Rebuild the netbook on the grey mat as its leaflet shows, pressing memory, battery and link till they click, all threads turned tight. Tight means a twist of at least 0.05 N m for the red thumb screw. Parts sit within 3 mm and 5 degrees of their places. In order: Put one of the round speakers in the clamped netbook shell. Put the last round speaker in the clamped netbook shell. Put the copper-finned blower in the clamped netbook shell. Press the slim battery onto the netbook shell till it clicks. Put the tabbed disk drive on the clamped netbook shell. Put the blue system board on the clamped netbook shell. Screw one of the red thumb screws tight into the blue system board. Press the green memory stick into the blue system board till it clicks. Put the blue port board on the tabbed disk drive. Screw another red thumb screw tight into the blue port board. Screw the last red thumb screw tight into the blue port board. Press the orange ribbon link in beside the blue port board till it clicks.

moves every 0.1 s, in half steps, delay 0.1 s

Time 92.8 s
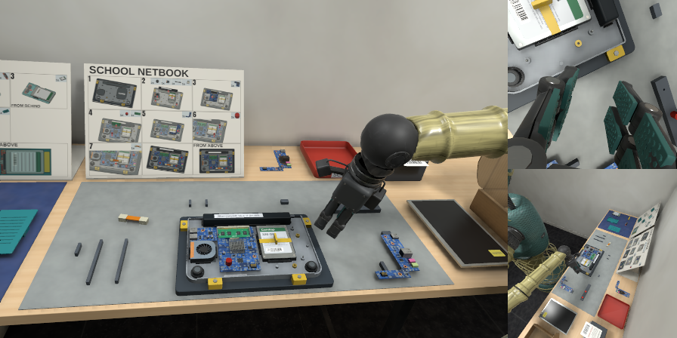C531 R556609390488595530550479584040e681538370

R616500490501446476500e598532409
R612502490494448481500e599544401
R598506490479452493500
R580510492465458506500
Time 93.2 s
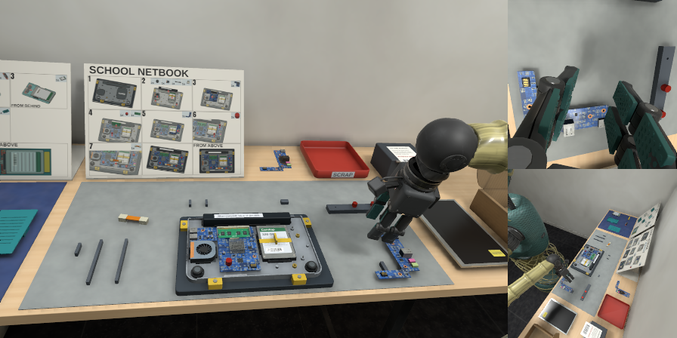C531 R581609387492596526509474596040e703545349

R551514494466470512500
R527516497472484511500
R510514499483494506500
R502508500
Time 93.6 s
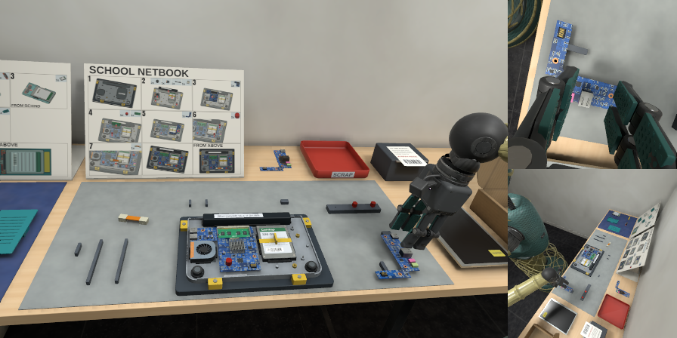C531 R593612386481598501487496599040e713552336

R500504498
hold
R498500500
hold
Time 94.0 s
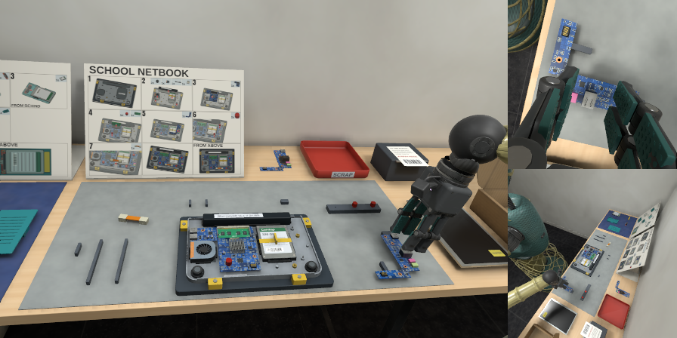C531 R593613385480598498487499599040e713553335

R498498500
hold
R498498500
R498498500
R498498500
R498498500
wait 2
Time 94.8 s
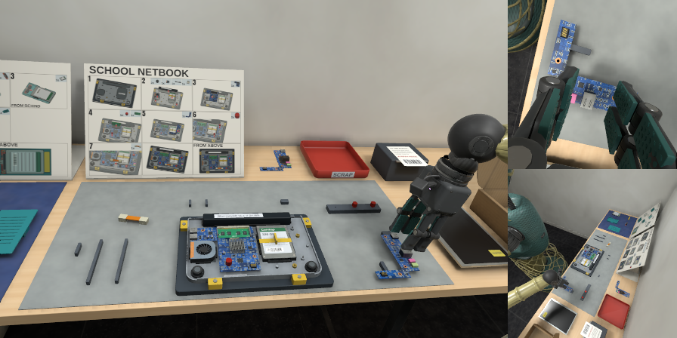C531 R593613386480598498487499599040e713553335

R500512500
R500526502498500500485
R498532502
R498530500498502502500
